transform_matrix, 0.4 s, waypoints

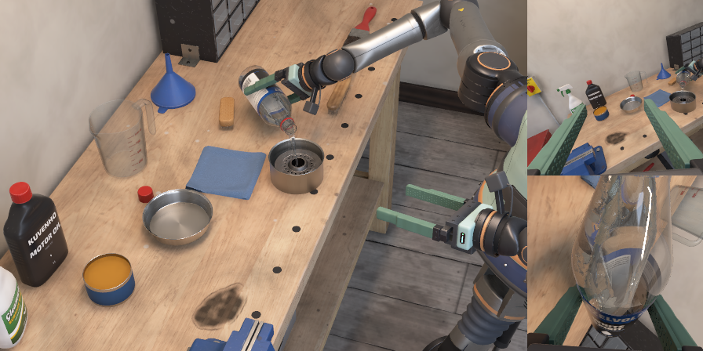R 340 -672 89, 59 -57 -57, 64 -9 76, 70. L 395 13 372, 49 -86 -14, -86 -45 -23, 80. Camera 947 827 1339, -27 -68 -68, -91 41 -5
right matrix: 0.483 0.644 0.593 0.340 0.819 -0.094 -0.566 -0.672 -0.309 0.759 -0.573 0.089; gripper: 0.070
left matrix: -0.136 -0.862 0.489 0.395 -0.236 -0.451 -0.861 0.013 0.962 -0.232 -0.142 0.372; gripper: 0.080

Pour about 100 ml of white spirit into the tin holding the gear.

right matrix: 0.483 0.642 0.595 0.340 0.820 -0.093 -0.565 -0.672 -0.308 0.761 -0.571 0.090; gripper: 0.068
